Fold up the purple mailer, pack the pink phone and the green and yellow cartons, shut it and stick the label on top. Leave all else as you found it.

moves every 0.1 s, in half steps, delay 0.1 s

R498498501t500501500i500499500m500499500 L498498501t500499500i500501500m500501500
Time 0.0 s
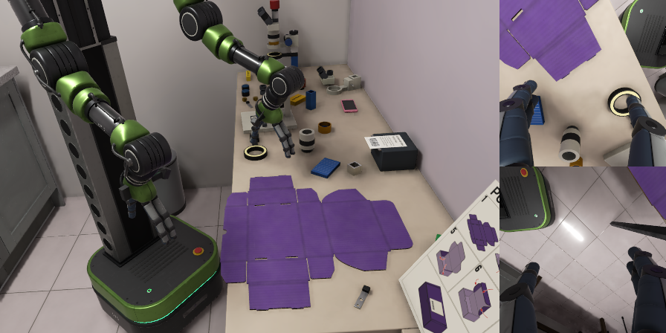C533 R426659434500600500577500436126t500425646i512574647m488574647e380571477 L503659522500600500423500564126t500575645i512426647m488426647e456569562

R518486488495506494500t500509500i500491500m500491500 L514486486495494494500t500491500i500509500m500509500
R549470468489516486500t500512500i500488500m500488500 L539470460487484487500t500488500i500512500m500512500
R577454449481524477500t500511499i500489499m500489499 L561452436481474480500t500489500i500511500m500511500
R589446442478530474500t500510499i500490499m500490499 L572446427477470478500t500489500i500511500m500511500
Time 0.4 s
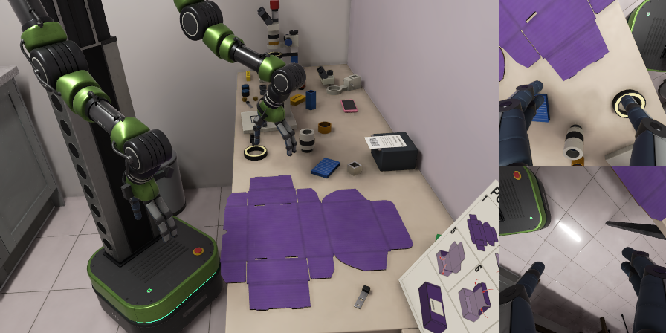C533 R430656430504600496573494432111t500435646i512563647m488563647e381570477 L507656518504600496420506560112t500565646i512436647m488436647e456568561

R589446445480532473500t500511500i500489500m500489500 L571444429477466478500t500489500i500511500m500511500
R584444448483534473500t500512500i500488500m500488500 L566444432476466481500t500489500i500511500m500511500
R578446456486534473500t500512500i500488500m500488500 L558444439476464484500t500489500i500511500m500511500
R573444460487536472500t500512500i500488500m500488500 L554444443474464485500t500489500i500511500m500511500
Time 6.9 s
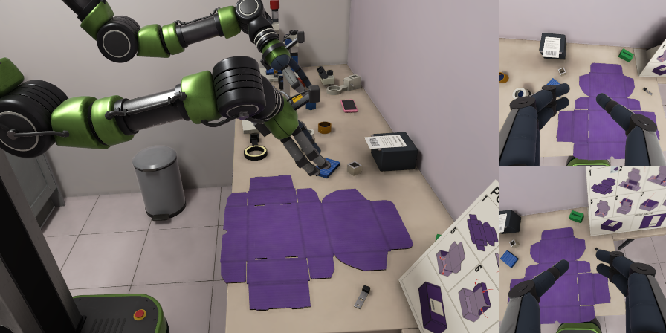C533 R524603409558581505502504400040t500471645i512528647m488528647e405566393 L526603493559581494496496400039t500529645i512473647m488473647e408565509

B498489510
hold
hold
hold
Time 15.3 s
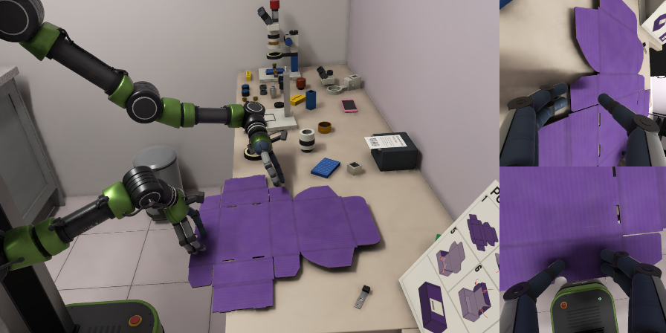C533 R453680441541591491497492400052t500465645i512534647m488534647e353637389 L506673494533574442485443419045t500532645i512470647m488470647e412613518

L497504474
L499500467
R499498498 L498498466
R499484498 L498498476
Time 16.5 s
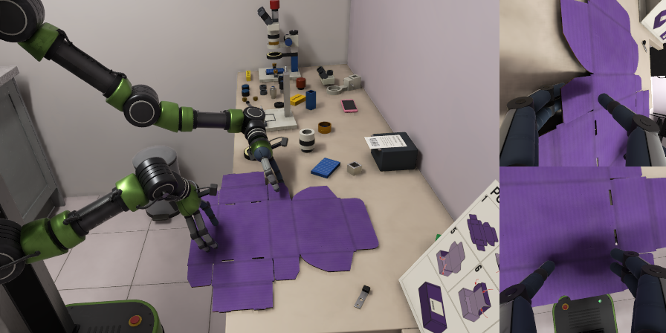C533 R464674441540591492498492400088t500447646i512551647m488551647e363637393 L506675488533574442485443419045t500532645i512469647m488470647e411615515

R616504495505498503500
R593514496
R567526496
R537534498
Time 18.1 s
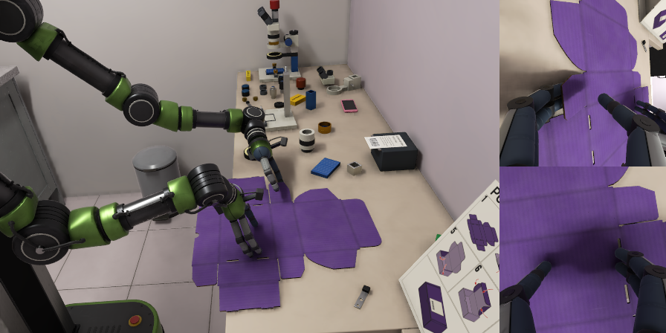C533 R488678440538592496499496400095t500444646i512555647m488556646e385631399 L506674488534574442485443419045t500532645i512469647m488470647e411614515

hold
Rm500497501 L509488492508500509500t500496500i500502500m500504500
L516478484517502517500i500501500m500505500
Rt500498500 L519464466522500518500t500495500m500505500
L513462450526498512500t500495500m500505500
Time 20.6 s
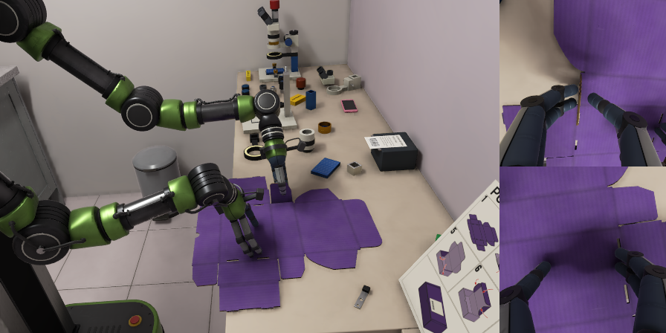C533 R489678440538592495499496400095t500443645i512555647m488556646e385631399 L509670479511599490504489401014t500516645i512485646m488484647e417611501

Lt500495500i500505500m500506500
Lt500494500i500505500m500506500
Rt500500501 Lt500494500i500505500m500506500
Lt500495500i500505500m500506500
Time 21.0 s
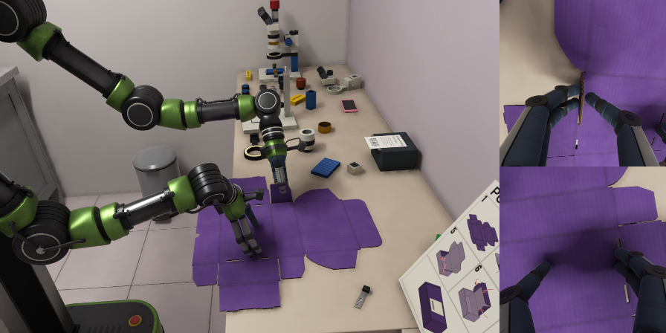C533 R489678440538592495499496400095t500443645i512555647m488556646e385631399 L509670480511599490504489401005t500512646i512489647m488490647e417611501

Lt500497500i500505500m500501499
Lt500496498i500502499m500504498
Lt500491495i500505497m500508496
Lt500487493i500509495m500511495
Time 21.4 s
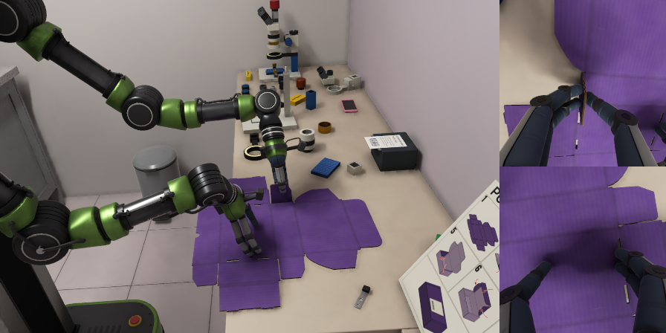C533 R489678440538592496499496400095t500443646i512555647m488556646e385631399 L509670480511599490504489401000t500509646i512492647m488492647e417611501

Rm500496502 Lm500511495
Lm500511495
hold
Li500509496
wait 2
L492496499500500484500
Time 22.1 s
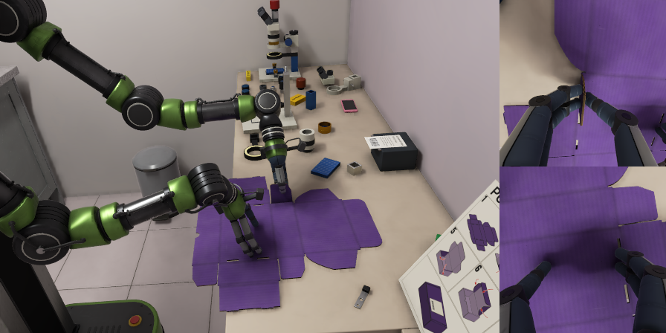C533 R489678440538592496499496400095t500444646i512555647m488556647e385631399 L509670480511599490504489401000t500507645i512492646m488492647e417611501

Rt500499500 L483492498503500469500
L475490498503500456500
L471490496503500453500
L469492497502500452500
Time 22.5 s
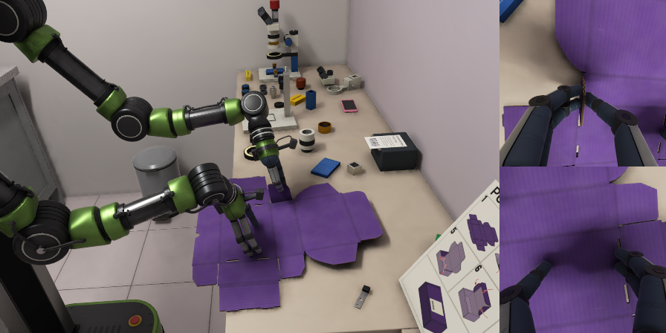C533 R489678440538592495499496400095t500443645i512555647m488556647e385632399 L507669480528596491502490400000t500507645i512492646m488492647e408619501

L469494497502500452500
L469496497502500452500
L469496497500500453500
L467500498500500453500
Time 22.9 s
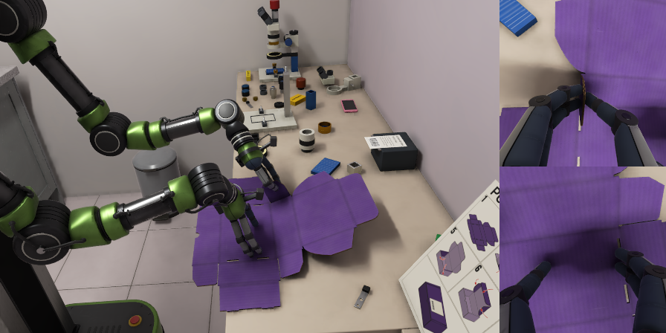C533 R489678440538592496499496400095t500443645i512555647m488556647e385631399 L503668479553584492499491400000t500507645i512492646m488492647e390629500

Rm500495501 L466502497502500452500
L467504498502500452500
L468506496502500452500
L471510496502502452500
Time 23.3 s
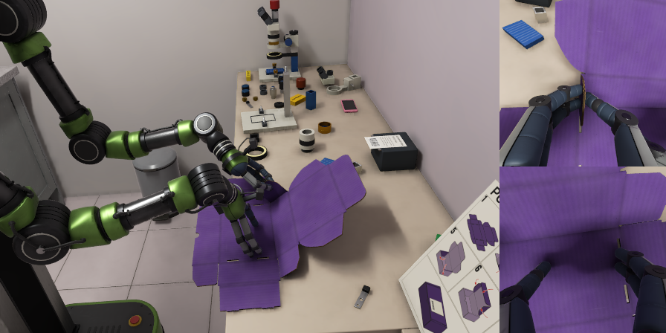C533 R489678440538592496499496400095t500443645i512555647m488556647e385631399 L499667479574567493497493400000t500507645i512492646m488492647e374634500

L471512496502502452500
Rt500500501 L472514497502500452500
L470516499502500452500
L469520497502500452500i500510495
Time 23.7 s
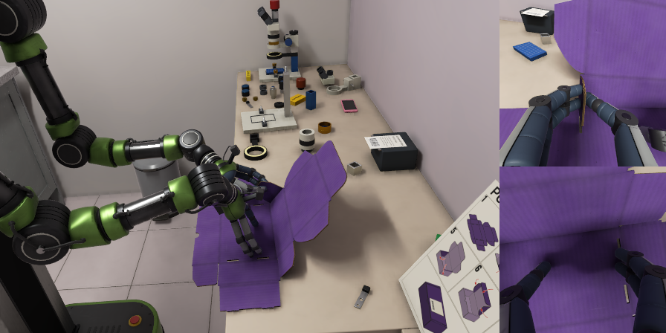C533 R489678440538592496499496400095t500443645i512555647m488556646e385631399 L495668479590543493495495400000t500508645i512492646m488492646e361637500

L469524497501500455500
L469526500502500462500
L469530500501500473500
L470534499
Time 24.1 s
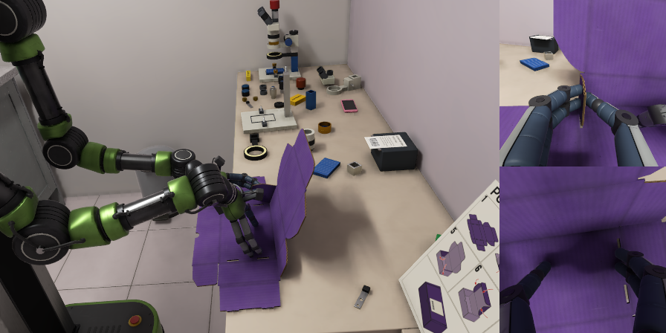C533 R489678440538592496499496400095t500443646i512555647m488556646e385631399 L490671479598520494494498400000t500508645i512492646m488492647e354637500

L473534499501500494500
L480528498
hold
L496514498
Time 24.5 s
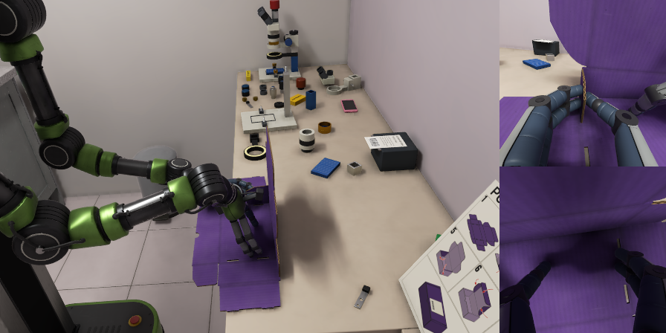C533 R489678440539592496499496400095t500443646i512555647m488556646e385631399 L486674479599514494494499400000t500508645i512493645m488492647e351637500

hold
hold
hold
R497488497
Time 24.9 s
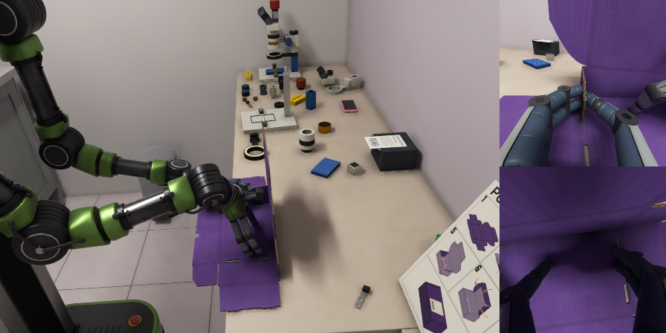C533 R489678440539592496499496400095t500443646i512555647m488556646e385631399 L486674479599514494494499400000t500508645i512493645m488492647e351637500

R496454493500502503500
R491436464509510508500t500501500 Li500508497
R485432432520518512500t500502500i500499500m500499500
R476448405528526515500t500506500i500495500m500498499
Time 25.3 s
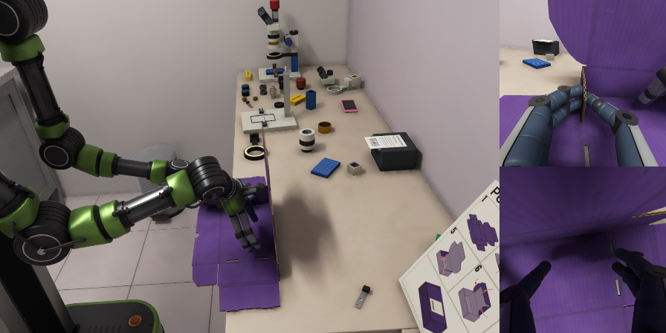C533 R488672437536593497496498400093t500443646i512555647m488551648e385632399 L486674479599514494494499400000t500508645i512493645m488493647e351637500

R477456397531528516500t500500499i500501500m500504499
R478462401532530517500
R482468409529530520500
R487478425525530524500
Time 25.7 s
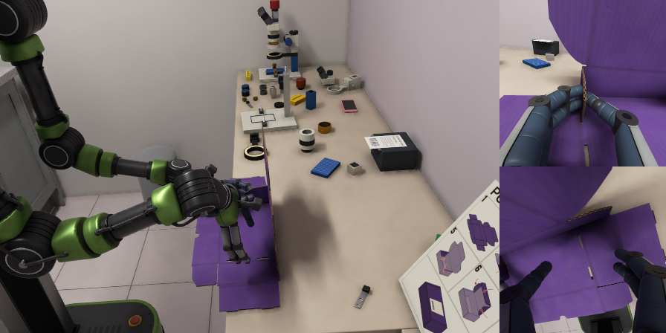C533 R484664421527596510480515403093t500444645i512555647m488554647e382633392 L486674479599514494494499400000t500508645i512493645m488493647e351637500

R494488440520530527500
R499496454517530533500
R502498459515530534500
R503500463515530534500
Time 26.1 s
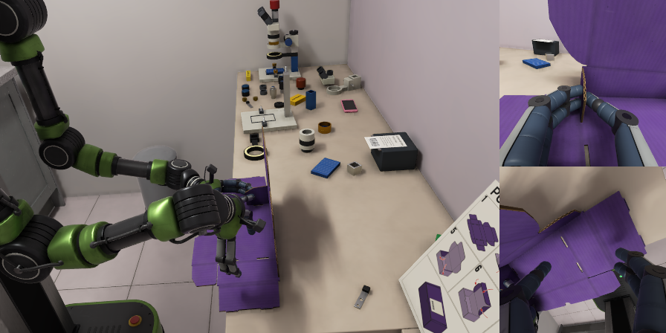C533 R483662410513597518460522411095t500444645i512555647m488555647e384632389 L486674479599514494494499400000t500508645i512493645m488493647e351637500

R503500463514530533500 Li500507498m500511495
R505498465514530533500
R505498465514530533500
R506496466514528533500
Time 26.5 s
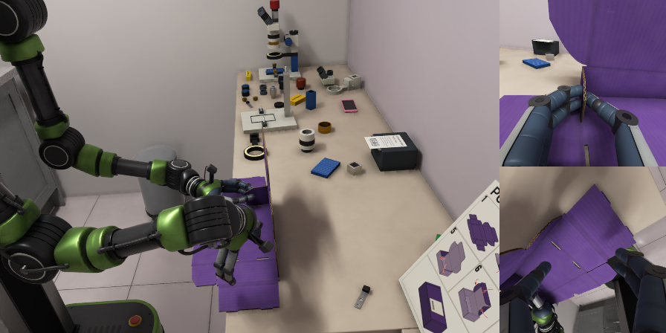C533 R484662404498597525441519422095t500444645i512555647m488555647e389630386 L486674478599514494494499400000t500508645i512493645m488493647e351637500

R506496466514528533500
R509498470514528533500
R514500473515530534500
R522504479517528533500
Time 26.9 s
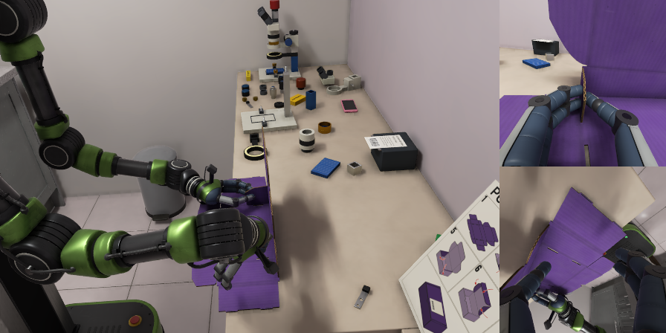C533 R485662399484592535426512434095t500444645i512555647m488555647e395628383 L486674478599514494494499400000t500508645i512493645m488493647e351637500

R530508486518528532500
R536512491521528529500
R537514495523528531500
R537514498523526528500
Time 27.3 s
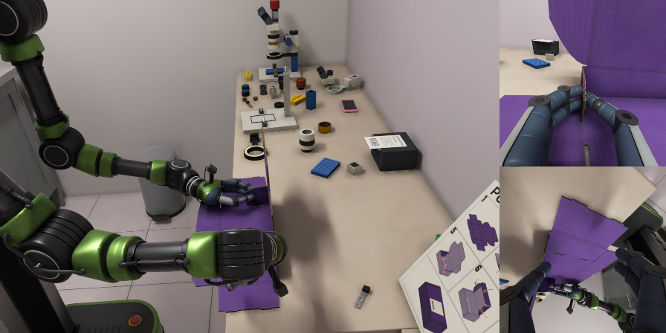C533 R489663397474583549414504449095t500444645i512555647m488555647e403623379 L486674478599514494494499400000t500508645i512493645m488493647e351637500

R534514503520522525500
R527516517518518516500
R520518533519512510500t500504501i500497500m500496500
R513524559520504502500i500496500
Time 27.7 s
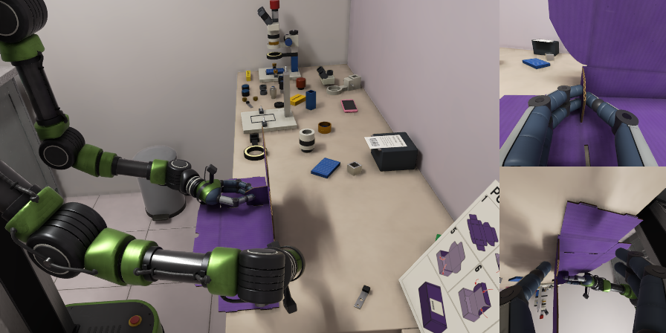C533 R495666398470573562408497460094t500444645i512555647m488555647e411617376 L486674478599514494494499400000t500508645i512493645m488493647e351637500

R509528580521494493500t500504500
R503526583517484483500i500499500
R499522574516474476500t500508500i500495500m500495500
R494516562513468471500t500499500i500499500m500499500
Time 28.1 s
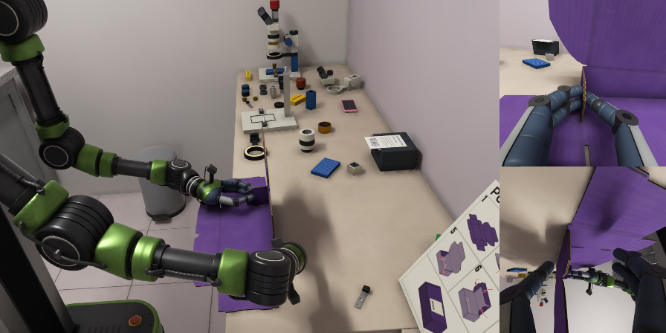C533 R497670411470566569410505456086t500448645i512552647m488551647e414615379 L486674478599514494494499400000t500508645i512493645m488493647e351637500

R493512555511468473500t500498500
R497508537508476481500m500502500
Rt500499500
R497500505502496496500
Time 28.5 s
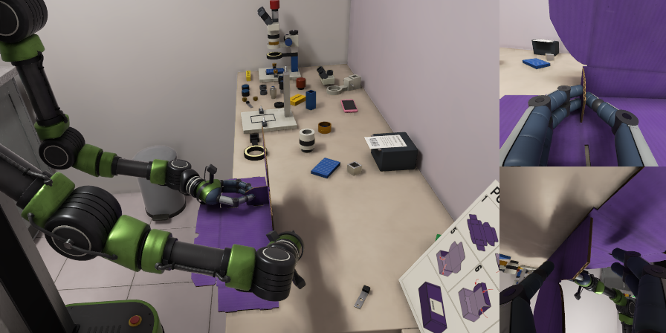C533 R496672419468566568421520442085t500448646i512551647m488550647e418612381 L486674478599514494494499400000t500508645i512493645m488493647e351637500

R497498500
R497498500
hold
R497502500 Lt500488494i500506498m500512494
R490510498
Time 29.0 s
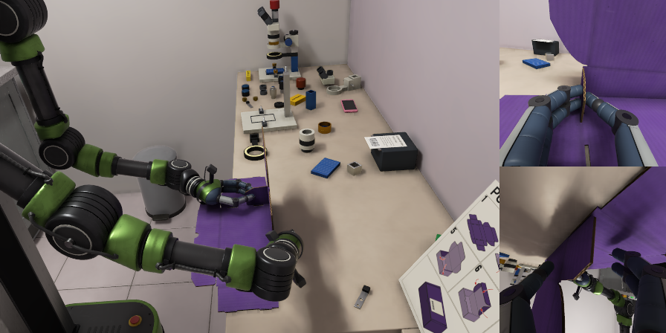C533 R496672419468566568421521442086t500448646i512551647m488551647e418612381 L486674478599514494494499400000t500508645i512493645m488493647e351637500

R486518496
R486522496500500497500
R489524499
R490528500
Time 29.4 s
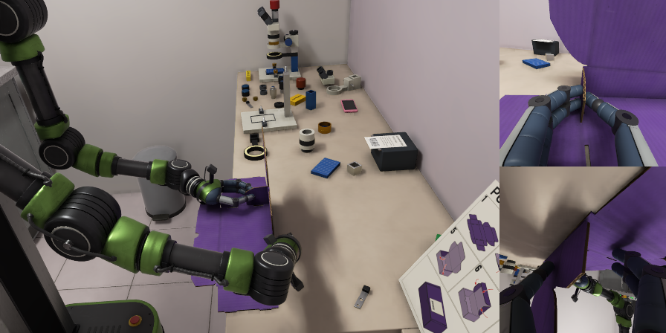C533 R495675419468566568421522442086t500448646i512551647m488551647e417613381 L486674478599514494494499400000t500508645i512493645m488493647e351637500

R490530500 L497508500t500494497i500503499m500506497
R491530502 L494504499t500499500i500501500m500501500
Ri500504501 L475494498499498508500t500501500i500499500m500498500
L442478496500496516500t500502500i500497500m500497500
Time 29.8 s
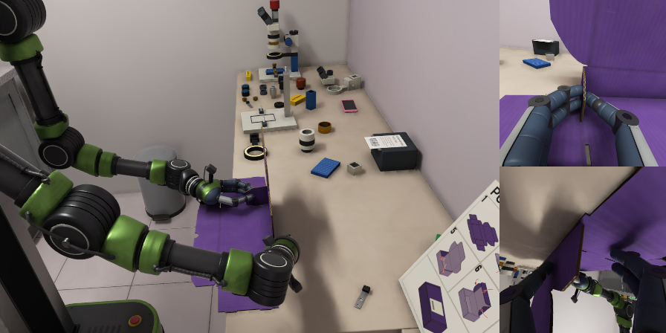C533 R494675418468567567421520442085t500448646i512548645m488551647e418612381 L485674479599514494494499400000t500509645i512492645m488492647e351637500

Ri500506502 L419472487499494521500t500500499i500499499m500500499
Ri500506502 L415478472502494522500t500501500i500499500m500499500
Rt500502500i500506502 L417494449501494523500t500505500i500496500m500495500
R491526502t500503500i500507502 L415508428502496524500i500496501
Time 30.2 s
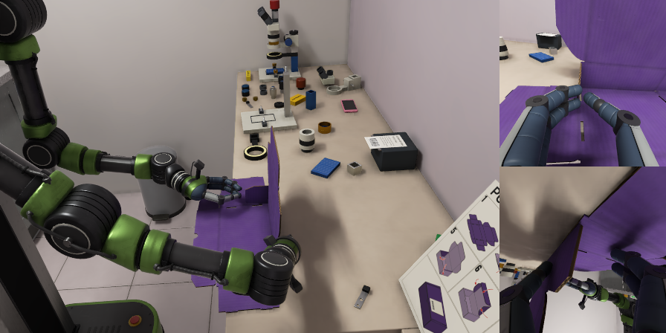C533 R494675418467567567420519443086t500446645i512548645m488551647e419612381 L474671477597525497497498400002t500510645i512491645m488490647e338636501

Ri500508502 L406516414500496526500t500504500i500496501
Ri500509503 L402518410502496527500
Rt500504501 L405516413500496526500t500501500
Ri500510502 L413514419500496526500
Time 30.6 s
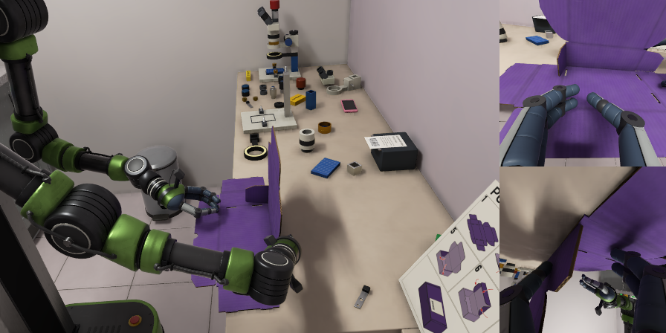C533 R494675418467567567420518443086t500446645i512548646m488551647e419611381 L458673464592539500500499400012t500515645i512486646m488486647e327634508

L420514426501496523500
Rt500504500i500511501 L428514432499496521500
Rt500504500i500511501 L439514439500496518500
Rt500505500i500512501 L460526442499496514500
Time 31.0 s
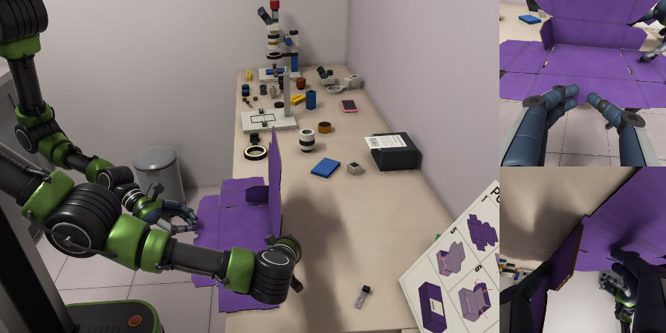C533 R495675418467567567420518442086t500447646i512548647m488551647e419611381 L444676451586551502502500400013t500515645i512486646m488485647e328632518

R488528502505498491500 L484542443499498511500
Ri500512500 L505554447499498508500
Ri500513500 L516554450501500507500
L529542460
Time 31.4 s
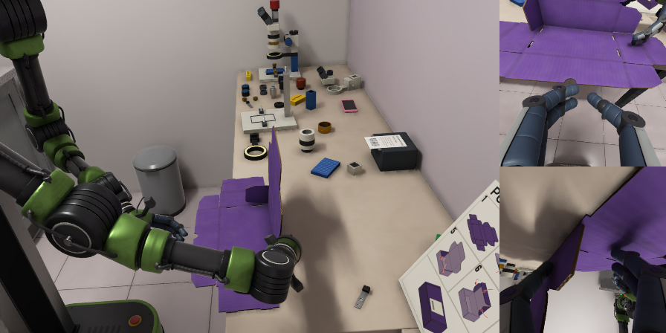C533 R495675418467567567420518442085t500448646i512549647m488551647e419611381 L439682441582557503504500400013t500515645i512486646m488485647e334634518

Ri500513500 L541528468
L549512478500500500500
Ri500514500 L550502482
L541492487
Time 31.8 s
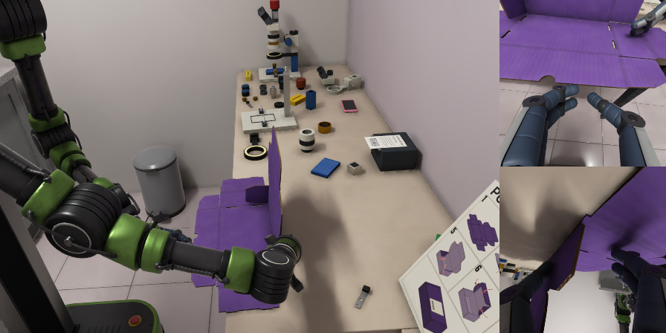C533 R495675418467567567420518443085t500448646i512549647m488551647e419611381 L445688436581558503504500400013t500515645i512486646m488485647e341636511

L529480489
Ri500515499 L524460491500502503500
L522436492500502510500
Rt500502500i500516499 L536420493498500520500
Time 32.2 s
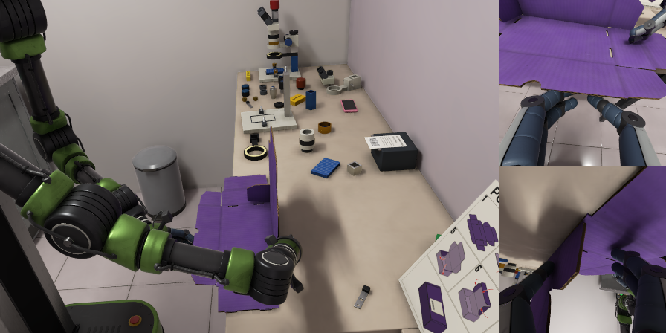C533 R495675418468567567420519443084t500449645i512549647m488551647e419611381 L450686434581558504505500400014t500515645i512484647m488485647e343636508

L552420494499500530500i500503500
L568434498499502537500
Rt500501500i500517499 L580448499499502540500i500504499
L589470501498502538500
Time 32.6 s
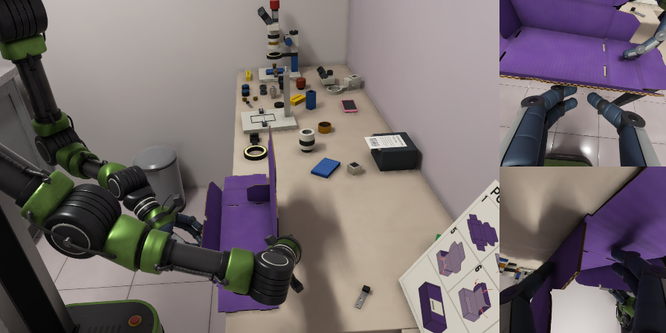C533 R495675418468567567420519443084t500449645i512549647m488551647e419611381 L456675434572569503505500400014t500515645i512483647m488485647e348637503

L591494503499502537500i500504499
Rt500501501 L553500511499502521500
Ri500518499 L495492519501502502500
Rt500501500i500518498 L447492536501500486500i500499501
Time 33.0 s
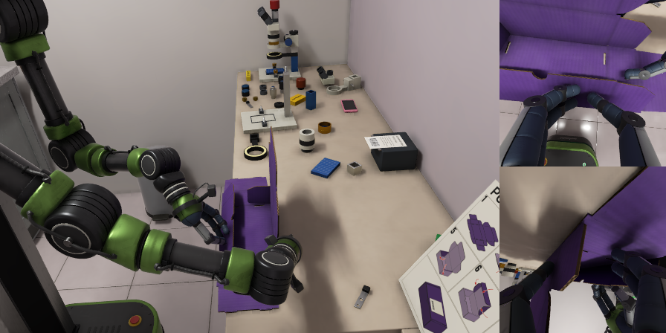C533 R495675418468567567420519443085t500449645i512550647m488551647e419611381 L470672434557582502504500400012t500515645i512489646m488485647e363636493

L424500552502500483500i500496502
L428514567500500487500i500495502
Rt500501500 L440520578i500495502
Ri500519499 L456524591502500499500i500495501
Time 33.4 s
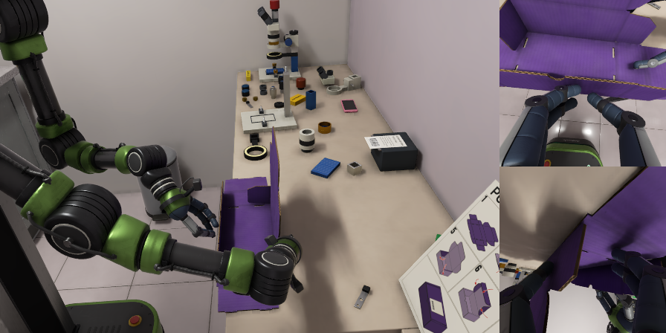C533 R495675418468567567420519443085t500448645i512550646m488551647e419611381 L460671442563578502504500400012t500515645i512488646m488485647e350637501

L469522606501500502500
L477522617501500507500i500499500
L480522623499498508500i500501500
Ri500519499 L487522625500498510500
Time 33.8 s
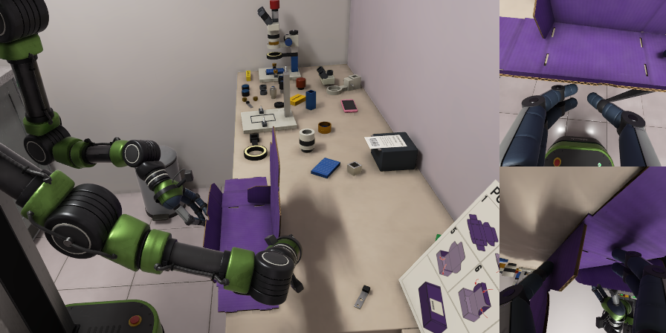C533 R495675418468567567420519443085t500448645i512550646m488551647e419611381 L453675459562578502503500400014t500515645i512484647m488485647e337636505

Rt500501501 L491520624500498513500
Ri500520499 L498514595502500512500
L499508555
hold
